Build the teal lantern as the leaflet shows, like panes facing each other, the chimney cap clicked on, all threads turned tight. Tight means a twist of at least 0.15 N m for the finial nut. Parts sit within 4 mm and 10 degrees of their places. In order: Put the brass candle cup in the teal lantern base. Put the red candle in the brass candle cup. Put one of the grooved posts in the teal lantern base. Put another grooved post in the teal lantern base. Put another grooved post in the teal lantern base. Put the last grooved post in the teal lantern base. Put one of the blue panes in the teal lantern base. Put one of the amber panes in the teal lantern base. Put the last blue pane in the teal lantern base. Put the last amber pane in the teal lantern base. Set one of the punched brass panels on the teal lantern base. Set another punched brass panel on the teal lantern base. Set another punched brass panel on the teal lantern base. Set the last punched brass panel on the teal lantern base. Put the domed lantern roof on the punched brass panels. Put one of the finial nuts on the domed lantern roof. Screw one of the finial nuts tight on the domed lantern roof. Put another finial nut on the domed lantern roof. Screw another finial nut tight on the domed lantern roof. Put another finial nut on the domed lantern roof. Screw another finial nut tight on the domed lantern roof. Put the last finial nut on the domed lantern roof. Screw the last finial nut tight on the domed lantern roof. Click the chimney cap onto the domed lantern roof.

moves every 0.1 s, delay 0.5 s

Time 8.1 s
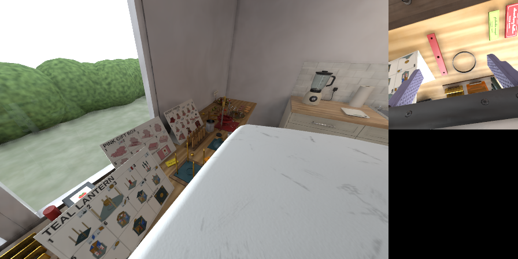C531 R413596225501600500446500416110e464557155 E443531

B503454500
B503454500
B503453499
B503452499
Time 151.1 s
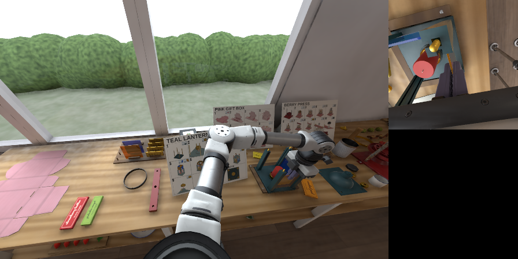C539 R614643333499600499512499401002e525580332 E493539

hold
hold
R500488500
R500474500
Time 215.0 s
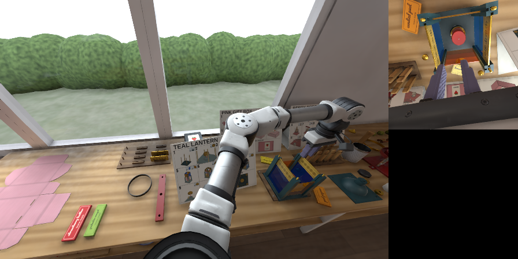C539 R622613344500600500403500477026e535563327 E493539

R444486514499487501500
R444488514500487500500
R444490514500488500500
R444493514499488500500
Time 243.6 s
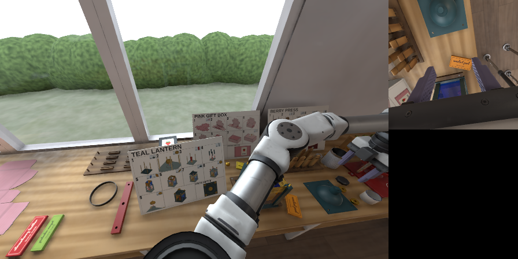C539 R647608319499600499510499401062e558559310 E493539

B503481500
B502486500
B501492500
hold
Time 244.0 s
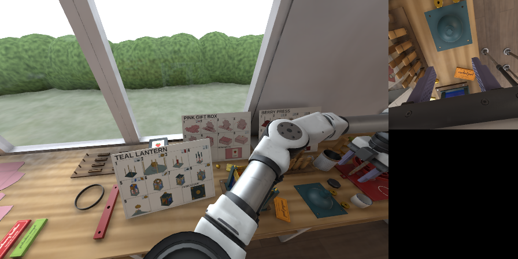C539 R647608319499600499510499401062e558559310 E493539

hold
hold
hold
hold
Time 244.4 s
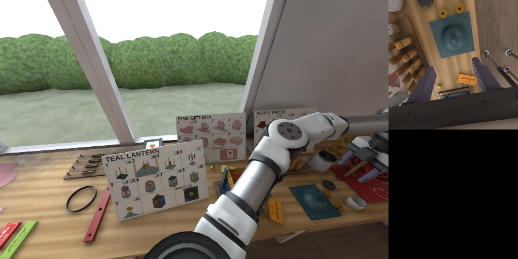C539 R647609319499600499510499401062e558559310 E493539

hold
hold
R500511500
R500525500
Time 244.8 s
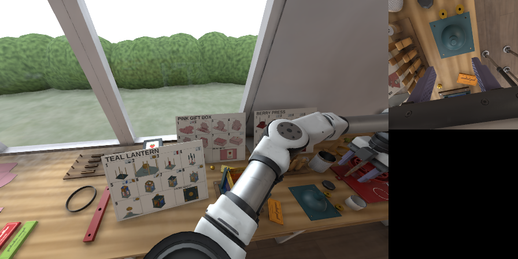C539 R647608319499600499510499401062e559559311 E493539

R500540501
R500547501
R500551500
R500548501
R500538500
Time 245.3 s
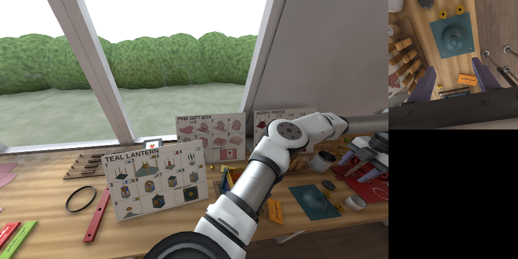C539 R647611319499600499510499401062e558561312 E493539

R500527501
R500514500
hold
hold
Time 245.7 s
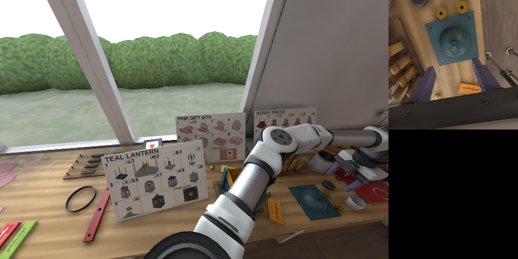C539 R647628319499600499510499401062e558568314 E493539

hold
hold
R500510499500500500488
R499520498
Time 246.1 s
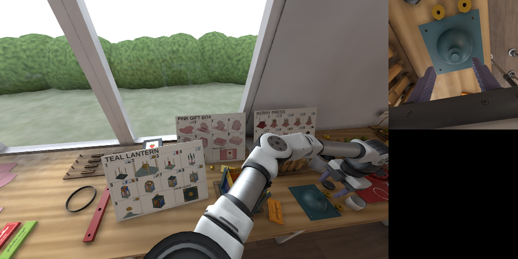C539 R647640319499600499510499401062e558574314 E493539

R499524498
R499521499
R500521499
R500520500
R500519501
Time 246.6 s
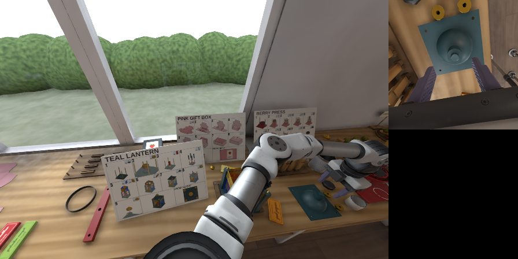C539 R647643319499600499510499401062e558576315 E493539

R500517501
R500510500
hold
hold
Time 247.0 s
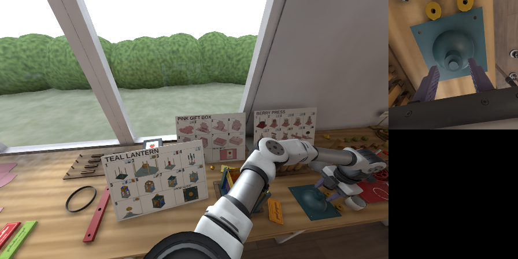C539 R647652318499600499510499401050e558580314 E493539

R500500500500500500460
R500500500500500500460
R500500500500500500460
hold
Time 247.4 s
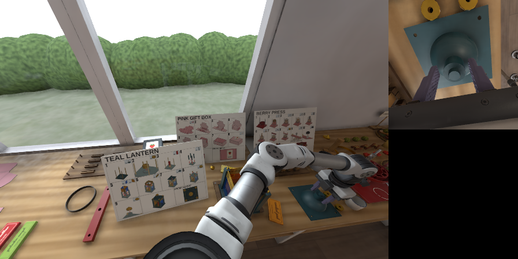C539 R647658318499600499510499401050e559583314 E493539

hold
R500500500500500500463
hold
hold
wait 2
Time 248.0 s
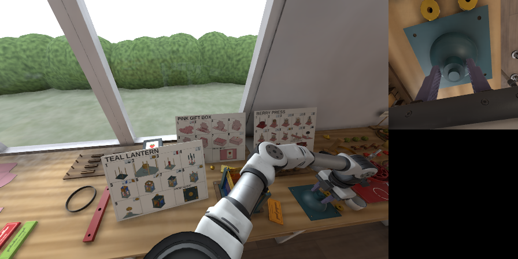C539 R647658318499600499510499401033e559583314 E493539

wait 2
R500488500
R500474500
R501457500
R500448500
R500442499
R500441499
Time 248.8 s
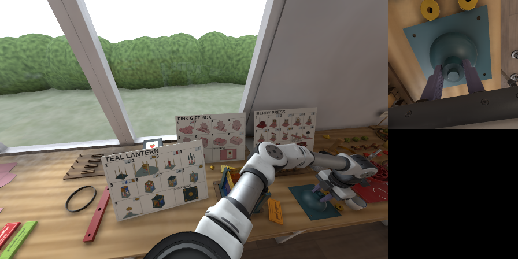C539 R647658318499600499510499401033e559583314 E493539

R500441499
R499442499
R499442499
R496443501
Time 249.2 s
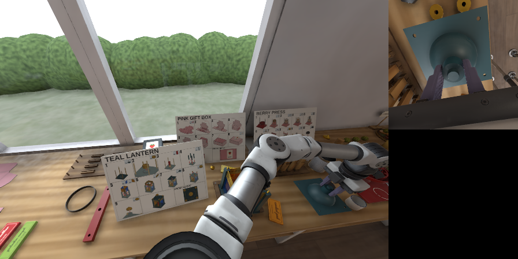C539 R647640319499600499510499401033e558575315 E493539

R483452504
R468463508
R454480513
R447493515
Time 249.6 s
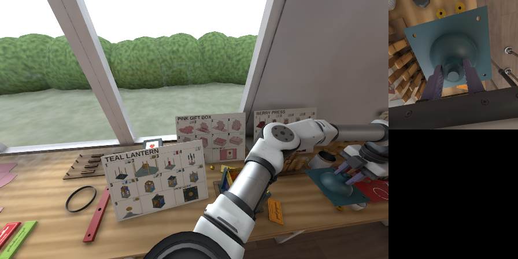C539 R647612318499600499510499401033e558560312 E493539

R443500515
R443500515
R443500515
R443501515
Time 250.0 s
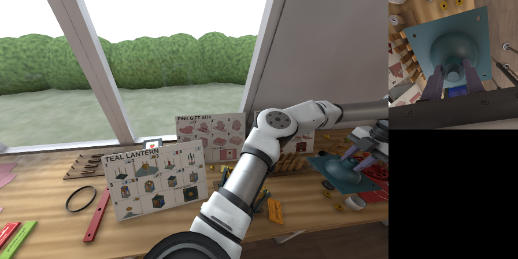C539 R638597321499600500510500401033e552553314 E493539

R443501515
R443501516
R443500515
R443501515
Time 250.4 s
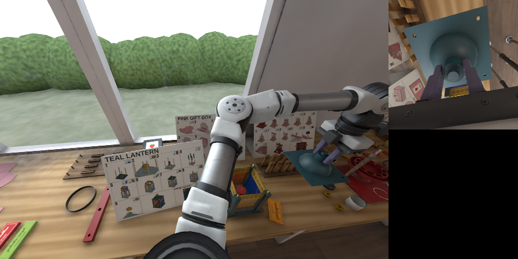C539 R612596327499600500510500401033e523549327 E493539

R447507514
R454514512500499501500
R471521508
R487522504
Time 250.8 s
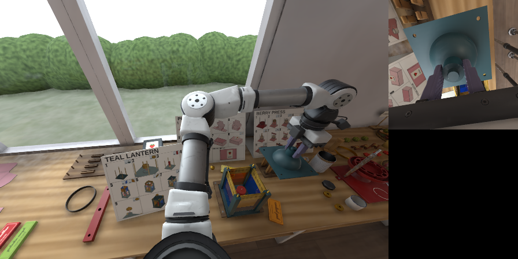C539 R588596333499600500510500401033e499548329 E493539

R497514501
R500505500
hold
hold
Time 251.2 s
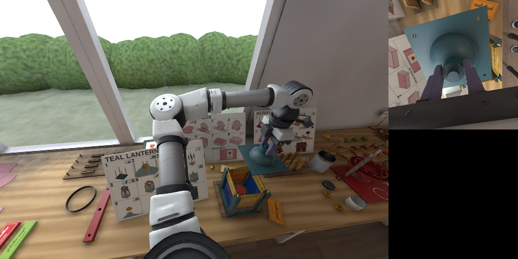C539 R570601338499600500511500401033e482551328 E493539

R493500492
R486501483
R478501475500500499500
R475501470
R475503470
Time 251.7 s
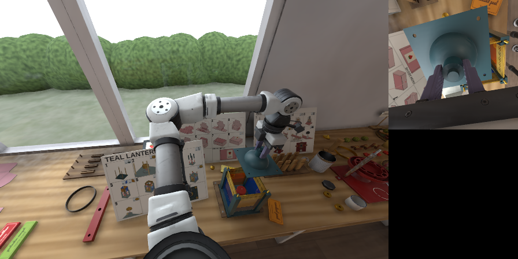C539 R569605338499600499511500401033e481553329 E493539

R479504474499501499500
R486507482
R492509490
hold
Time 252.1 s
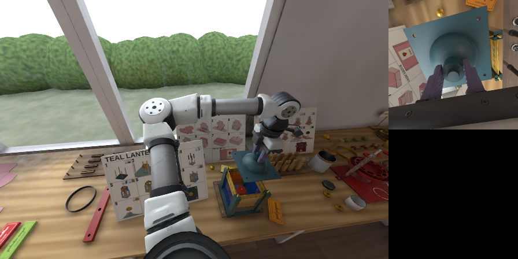C539 R564606332499600500511500401033e475552327 E493539

R499502499
hold
hold
hold
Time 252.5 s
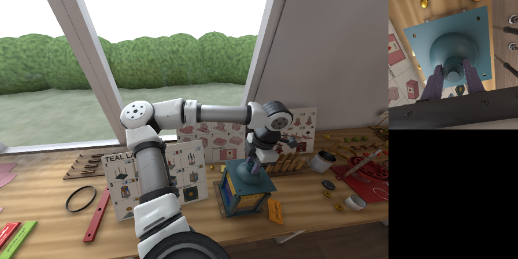C539 R555608321501600499510499401033e465554324 E493539

R501499500500499500500
hold
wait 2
R500502500
R500504500
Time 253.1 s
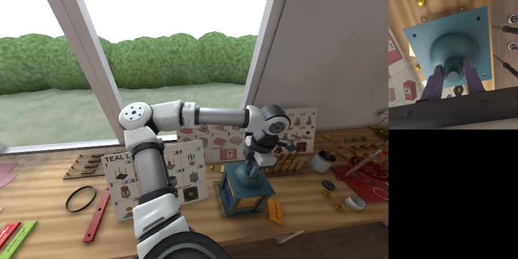C539 R555609320501600499510499401033e464554323 E493539

R500505500
R500504501
hold
R500500500
hold
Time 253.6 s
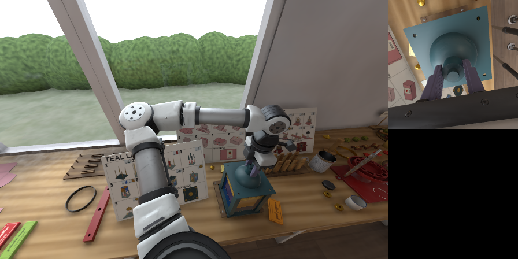C539 R555610320501600499511499401033e465554324 E493539

hold
R500502500
R500505500
R500506500
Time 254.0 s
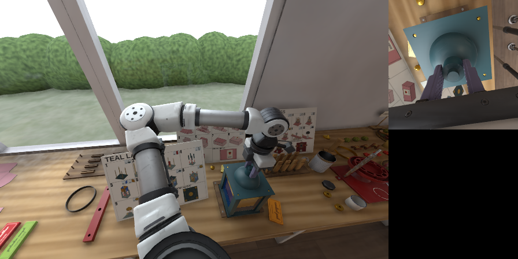C539 R555611320501600499511499401033e465555324 E493539

R500505500
R500503500
hold
R500501500
hold
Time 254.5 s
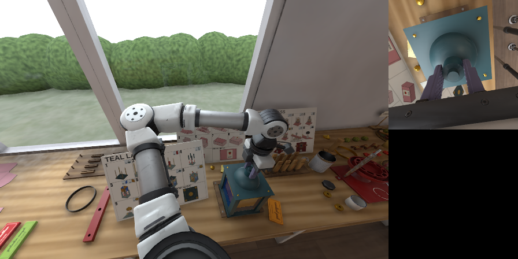C539 R555613320501600499511499401033e465555324 E493539

R500502500500500500517
hold
hold
hold
hold
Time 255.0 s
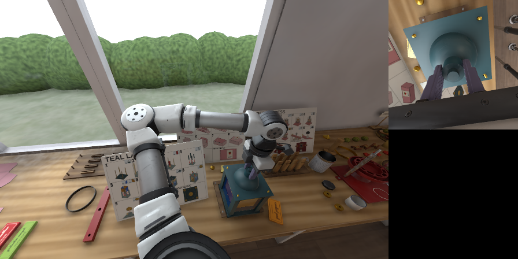C539 R555614321501600499511499401033e465556324 E493539

hold
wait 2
R500488500
R500476501500500500503
R499465504
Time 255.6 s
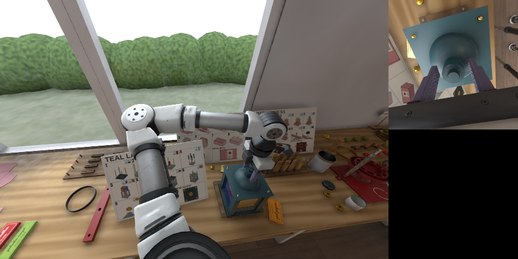C539 R555614320501600499511499401050e465556324 E493539

R498461510500496500500
R497469517500480498500
R495481523499463497500
R494492528499454496500e490502496
R494497531499452495500e490510499
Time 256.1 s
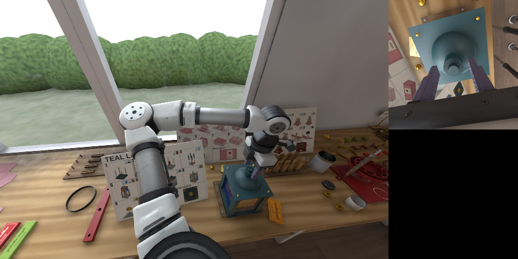C539 R555608321501600499511499401050e465554324 E493539

R494500533498453495500e491504497
R493500534497453496500e493497495
R492500535495453496500e496508501
R492501537493453496500e497511503
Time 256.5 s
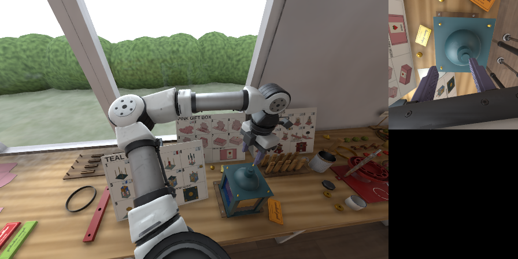C539 R553596329503600499545498411053e463547320 E493539

R491501540492453496500e499504501
R492500541492453496500e500498499
R492499540493453496500e501497499
R493500538493454496500
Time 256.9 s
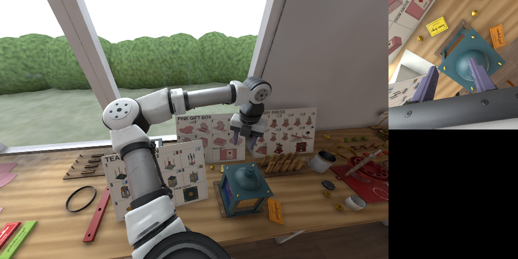C539 R551596342509600501591492460053e459548319 E493539

R492500537492454495500
R493500537492453495500
R492500537492453495500
R493500537492453496500
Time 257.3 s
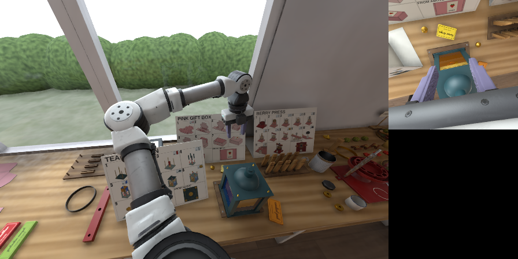C539 R547596359516599497595485528053e459551319 E493539

R492500538492453496500
R493500537493455496500
R493500531494462496500
R495500523496471497500
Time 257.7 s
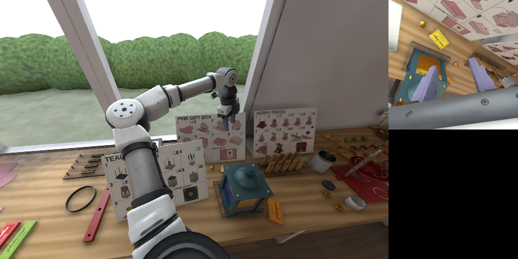C539 R544596374523597499555488582053e460549319 E493539

R497500512498484498500
hold
hold
hold
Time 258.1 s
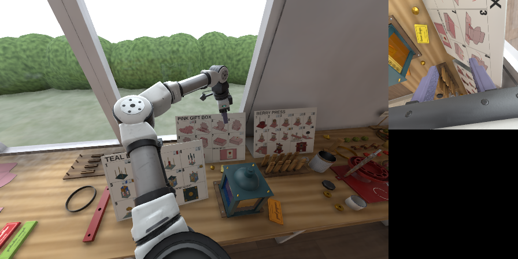C539 R540597391527596505487498599053e464547321 E493539

hold
B500503500
B501507500
B503513500
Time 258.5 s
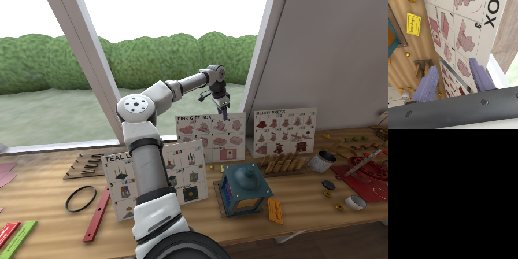C539 R540597394528596508473501596053e465547321 E493539

B504518500
R499500501 B505524500
B505528500
B506532499
R500500500 B506535499
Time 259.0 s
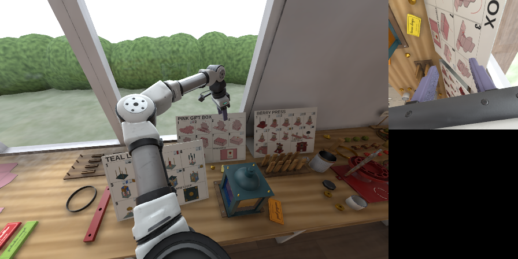C539 R540597394528596508473500596053e464547321 E493539

B507538500
B508541500
B508543500
B508544499
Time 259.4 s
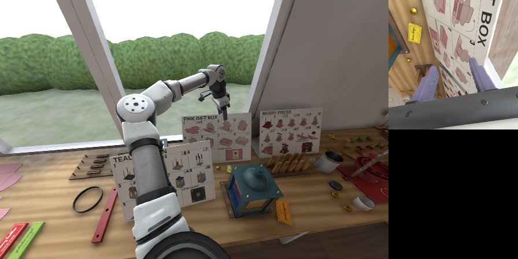C539 R539597394528596508473500596053e463547321 E493539

B508544500
B509544500
B509544500
B508542499
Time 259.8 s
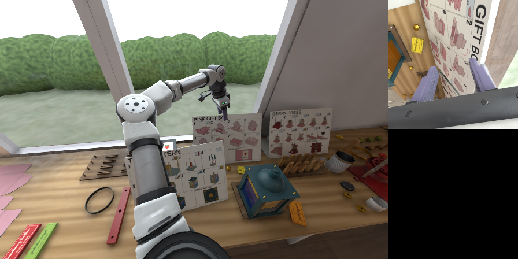C539 R540597394528596508473500596053e463547321 E493539

B507540499
B507537500
B506534500
B506529500
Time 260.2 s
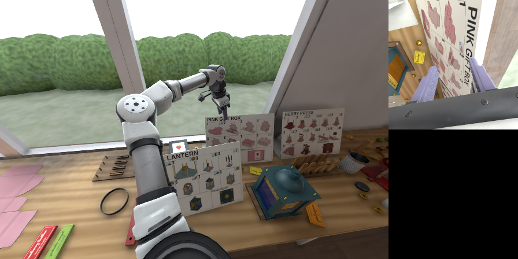C539 R540597394528596508473500596053e465547321 E493539

B505525499
B504520500
B503516500
B502510500
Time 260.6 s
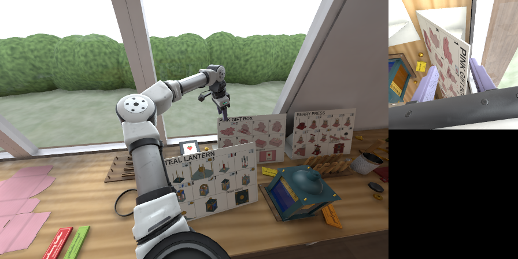C539 R540597394528596508473500596053e464547321 E493539

B501505500
hold
hold
hold
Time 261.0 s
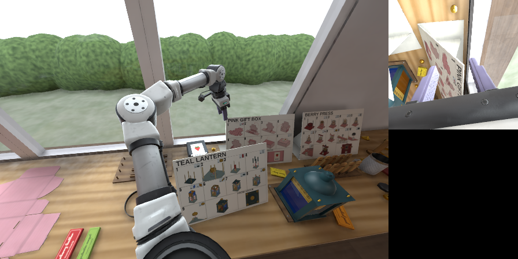C539 R540597394528596508473500596053e465547321 E493539

hold
R497505507
R495512514500499500500
R495526516
